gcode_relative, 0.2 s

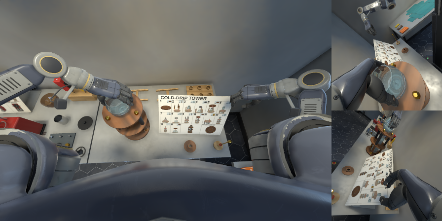R 334 -368 312, 2 5 -100, 34 94 5, 33, tips 15 23 124, 24 70 125, 7 70 125, -10 40 66, -22 39 59. L 341 192 366, 0 0 -100, 0 100 0, 96, tips 14 10 123, 21 -106 124, 4 -99 126, -13 -99 122, -28 -105 101. Base. Head -3 66. Camera 92 -3 827, 41 -2 -91, -5 -100 0

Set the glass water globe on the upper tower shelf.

T1 G91 G1 X0.0 Y0.0 Z0.0 A0.0 B0.0 C0.0 S33.4
T2 M100 (thumb) -1.0 22.3 -3.1
T2 M100 (index) 1.0 -10.0 -3.0
T2 M100 (middle) -0.1 -8.0 0.0
T2 M100 (ring) -0.2 -2.2 0.0
T2 M100 (little) -0.1 -1.9 -1.0
